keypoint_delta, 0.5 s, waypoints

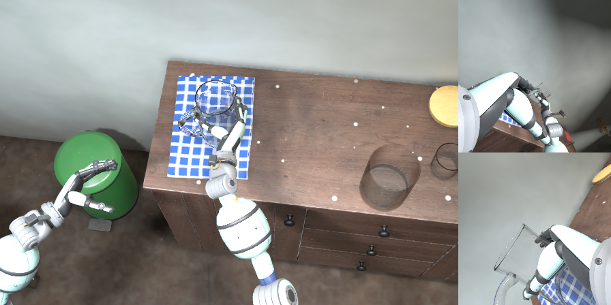R -114 1477 742, -53 7 84, 85 5 53, 96, tips 7 -11 122, 22 107 124, 3 104 125, -13 108 120. L -360 1401 502, 100 4 4, 4 -4 -100, 96, tips 15 12 123, 21 -106 124, 4 -106 125, -13 -107 122. Camera 2473, -5 92 38, 100 5 0

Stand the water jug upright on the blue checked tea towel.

R470544525508501505490501494t506540504i499476505m501484500r500497501 L500499499499500499499500500
